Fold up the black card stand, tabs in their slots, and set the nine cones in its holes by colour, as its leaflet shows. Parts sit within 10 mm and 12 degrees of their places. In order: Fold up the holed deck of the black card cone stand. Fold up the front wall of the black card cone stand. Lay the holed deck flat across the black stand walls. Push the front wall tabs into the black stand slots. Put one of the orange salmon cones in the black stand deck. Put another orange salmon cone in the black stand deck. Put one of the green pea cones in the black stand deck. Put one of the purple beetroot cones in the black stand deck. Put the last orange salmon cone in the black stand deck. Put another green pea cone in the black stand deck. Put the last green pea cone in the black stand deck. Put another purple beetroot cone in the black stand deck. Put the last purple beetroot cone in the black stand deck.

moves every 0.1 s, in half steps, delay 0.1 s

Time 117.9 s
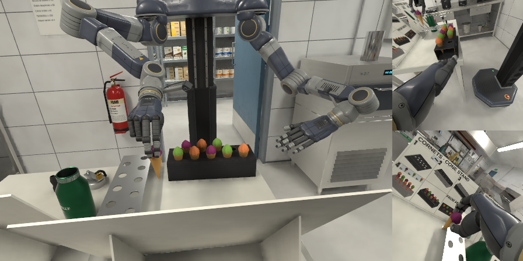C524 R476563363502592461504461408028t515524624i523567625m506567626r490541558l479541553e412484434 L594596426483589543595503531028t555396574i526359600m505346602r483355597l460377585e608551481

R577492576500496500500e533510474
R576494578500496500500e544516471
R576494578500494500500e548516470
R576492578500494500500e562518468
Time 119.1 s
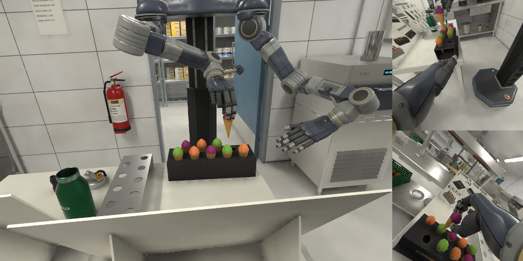C524 R527561412506592460514460409028t515524624i523567625m506567626r490542557l478542552e455498419 L594596426483589543595503531028t555396574i526360601m505346602r483355597l460377585e608551481

R510538515500498500500
R498526504
R496514501
R498506501
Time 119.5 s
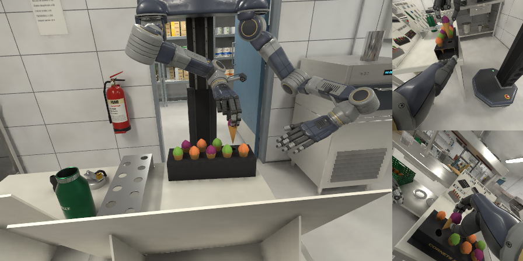C524 R530568415506591460515460410028t514524625i523567625m506567626r490542557l478542552e463505419 L594596425483589543595503531028t555396574i526360601m505346602r483355597l460377585e608551481

hold
hold
hold
hold
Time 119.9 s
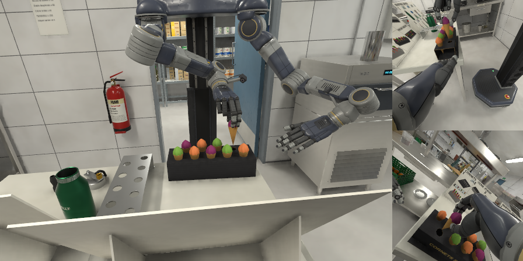C524 R530569415507592460515460410028t514524625i523567625m506567626r490542557l478542552e463505419 L594596425483589543595503531028t555396574i526360601m505346602r483355597l460377585e608551481

hold
R497500503
R497500503
R494500502
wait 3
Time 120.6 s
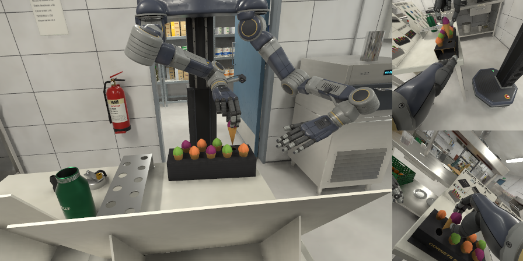C524 R530569415507592460515460410028t514524625i523567625m506567626r490542557l478542552e462505419 L594596425483589543595503531028t555396574i526360601m505346602r483355597l460377585e608551481

R497520503497500503500
R497542503495500507500e521522506
R498554504497500505500e522526508
R500558503e515530508
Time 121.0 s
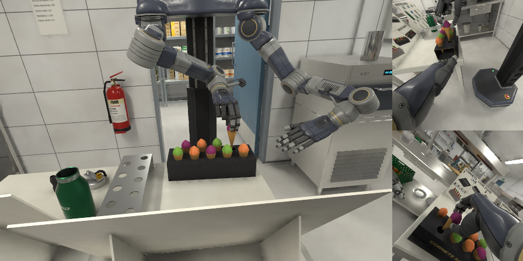C524 R530574415504591459516458410028t514524625i523567625m506567626r490542557l478542552e465508420 L594596425483589543595503531028t555396574i526360601m505346602r483355597l460377585e608551481

R498548501e508526506
R497532503t500506499i500499500m500497499
R497516503t500502500m500499500
Rt500499500i500501500m500501500
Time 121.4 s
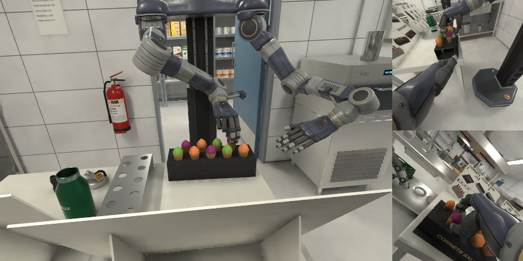C524 R530585415504591458516458411028t515524625i523567625m506567626r490542557l478542552e467514422 L594596425483589543595503531028t555396574i526360601m505346602r483355597l460377585e608551481

Rt500498500i500502500m500502500
Rt500497500i500504500m500503500
Rt500496500i500505500m500504500
Rt500492500i500509500m500509500r500498503l500500502
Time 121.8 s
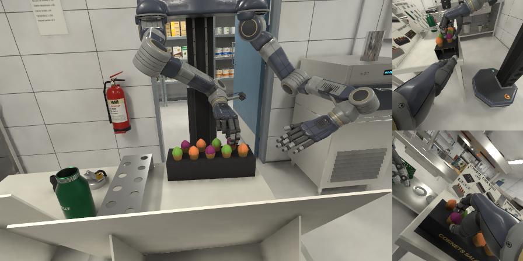C524 R530585415504591458516458411032t515522625i524569625m506569626r490542557l478542552e467514422 L594596425483589543595503531028t555396574i526360601m505346602r483355597l460377585e608551481

Rt500494500m500508499r500497504l501498505
Rr500499506l500499504
Rr500500505
R498498501l500500502
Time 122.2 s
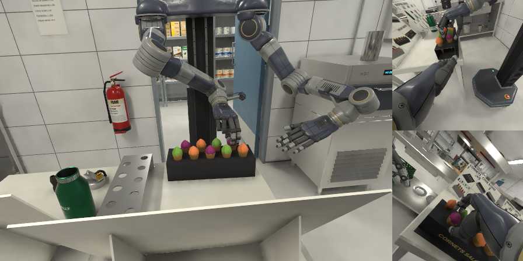C524 R530585415504591458516458411048t514515625i524578625m506578625r490540562l479540556e467514422 L594596425483589543595503531028t555396574i526359601m505346602r483355597l460377585e608551481

Rr500500502
Rr500500502
Rl500500501
hold
R498486504
